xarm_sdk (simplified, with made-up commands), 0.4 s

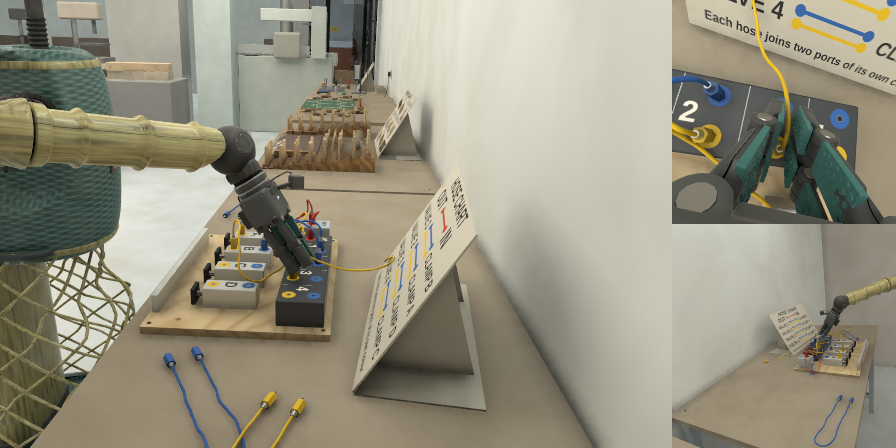R 695 -439 105, 52 -7 -85, -13 -99 0, 12. Base. Camera 748 -1374 501, 1 94 -33, 100 -1 3
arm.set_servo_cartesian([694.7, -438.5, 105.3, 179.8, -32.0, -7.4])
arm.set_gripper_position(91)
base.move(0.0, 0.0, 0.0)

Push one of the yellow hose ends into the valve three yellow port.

arm.set_servo_cartesian([692.3, -438.8, 105.4, 180.2, -33.8, -7.7])
arm.set_gripper_position(53)
base.move(0.1, 0.0, 0.0)
